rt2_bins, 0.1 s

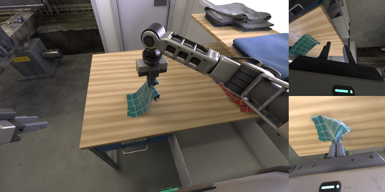R 481 -95 962, 0 0 -100, 10 -100 0, 3. L 355 321 966, 48 -31 -82, 55 84 0, 40. Base. Head -9 52. Camera 115 -11 1349, 61 -9 -78, -15 -99 0

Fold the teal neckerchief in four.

0 126 127 137 128 126 136 255 128 128 128 128 128 128 163 128 128 128 128 128
